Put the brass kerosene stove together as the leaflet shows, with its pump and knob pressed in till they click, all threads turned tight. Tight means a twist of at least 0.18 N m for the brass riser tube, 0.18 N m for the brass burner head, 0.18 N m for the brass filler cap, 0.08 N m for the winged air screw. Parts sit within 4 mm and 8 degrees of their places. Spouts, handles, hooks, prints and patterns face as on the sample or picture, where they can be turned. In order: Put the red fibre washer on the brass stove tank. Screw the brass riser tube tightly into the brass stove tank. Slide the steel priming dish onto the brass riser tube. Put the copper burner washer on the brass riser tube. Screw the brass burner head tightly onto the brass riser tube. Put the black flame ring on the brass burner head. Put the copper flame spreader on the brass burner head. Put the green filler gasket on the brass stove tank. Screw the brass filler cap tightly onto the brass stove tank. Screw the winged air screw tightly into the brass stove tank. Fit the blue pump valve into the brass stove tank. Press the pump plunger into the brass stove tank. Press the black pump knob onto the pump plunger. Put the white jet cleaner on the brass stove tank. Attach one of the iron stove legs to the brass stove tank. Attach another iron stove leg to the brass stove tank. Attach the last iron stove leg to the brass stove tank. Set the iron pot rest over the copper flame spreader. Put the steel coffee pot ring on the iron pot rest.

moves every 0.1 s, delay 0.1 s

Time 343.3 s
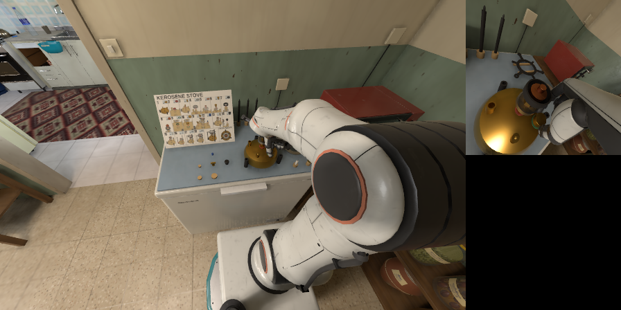C549 R552648381500600500577500563012t511543676i531590679m510563599r486559588l469558580e535531267 E492550

Rt513507498i491492498
Rt511508498
Rt506499500i497500500
Rt503496500i499503500
Rt501495500
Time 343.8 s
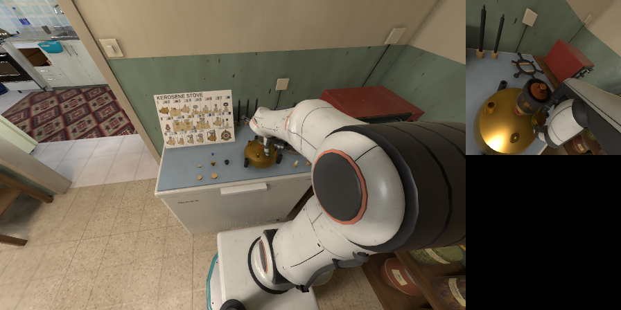C549 R552648381500600500577500563018t523540677i521594680m510563599r486559588l469558580e535531267 E492550

Rt495497500i504502499
Rt486501499i513498499
Rt479507500i519493500
Rt480511500i518490500
Rt490511500i510490500
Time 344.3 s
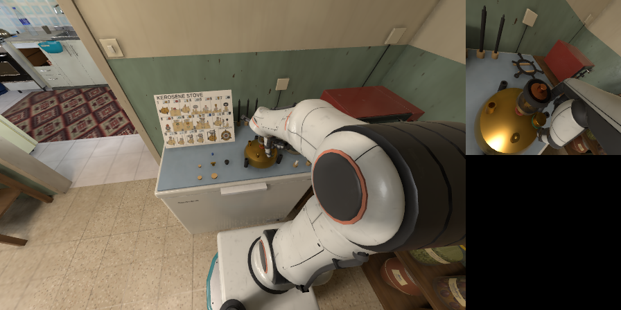C549 R552648381500600500577500563013t502542677i540589679m510563599r486559588l469558580e536531267 E492550

Rt500510499i500491498
Rt507510499i495490498
Rt509506500i494493498
Rt508504500
Rt508503500i494495498
